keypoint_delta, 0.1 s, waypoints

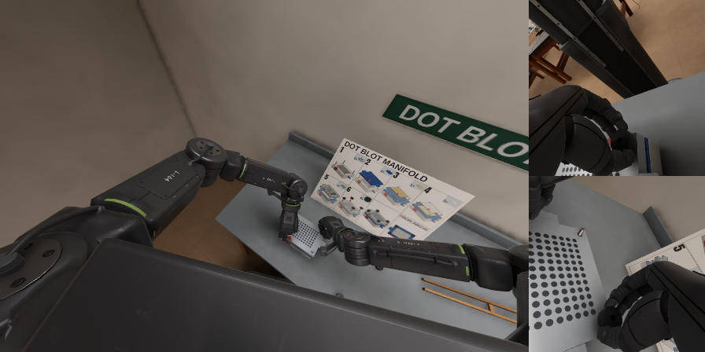R 222 672 194, 0 100 0, -11 0 99, 17, tips 13 23 105, 20 52 105, 5 53 105, -8 34 49, -18 34 44. L 69 672 197, 0 100 0, 15 0 99, 18, tips 12 -25 104, 20 -55 105, 5 -55 105, -8 -35 49, -18 -34 44. Base. Camera 749, 0 83 55, 100 0 0

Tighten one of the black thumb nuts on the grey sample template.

R500500498494500517505500489t499500500i500499500m500499500r500499501l500499501 L500499499501500487496501516t500499500i500501500m500501500r500501501l500501501 B500500500
